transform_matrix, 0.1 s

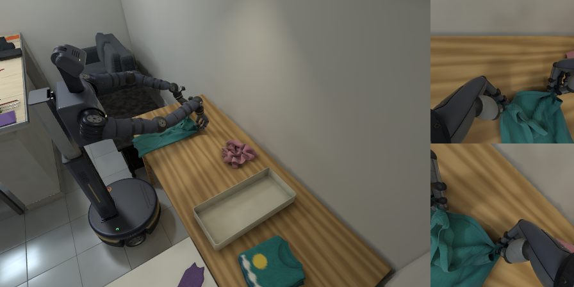R 663 -57 841, -46 -4 -88, 88 8 -47, 0, tips 14 40 124, 22 51 126, 2 47 125, -12 47 122, -27 49 110. L 650 105 842, -30 -67 -68, -88 -8 47, 0, tips 12 -44 123, 22 -50 125, 4 -52 128, -12 -47 122, -26 -82 111. Base. Camera 191 -1228 1896, 33 64 -69, 89 -46 0
right matrix: -0.087 0.881 -0.465 0.663 0.996 0.078 -0.040 -0.057 0.001 -0.466 -0.885 0.841; gripper: 0.000; thumb: 0.014 0.040 0.124; index: 0.022 0.051 0.126; middle: 0.002 0.047 0.125; ring: -0.012 0.047 0.122; little: -0.027 0.049 0.110
left matrix: 0.363 -0.882 -0.302 0.650 -0.741 -0.077 -0.667 0.105 0.565 0.465 -0.681 0.842; gripper: 0.000; thumb: 0.012 -0.044 0.123; index: 0.022 -0.050 0.125; middle: 0.004 -0.052 0.128; ring: -0.012 -0.047 0.122; little: -0.026 -0.082 0.111
base: 0.000 0.000 0.000

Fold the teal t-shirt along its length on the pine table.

right matrix: -0.087 0.884 -0.460 0.664 0.996 0.078 -0.039 -0.057 0.002 -0.461 -0.887 0.841; thumb: 0.021 0.078 0.103; index: 0.018 0.027 0.113; middle: 0.006 0.036 0.119; little: -0.027 0.048 0.110
left matrix: 0.360 -0.883 -0.300 0.649 -0.739 -0.074 -0.670 0.104 0.569 0.463 -0.679 0.840; thumb: 0.020 -0.077 0.104; index: 0.018 -0.026 0.114; middle: 0.005 -0.036 0.119; ring: -0.012 -0.048 0.122; little: -0.028 -0.086 0.110
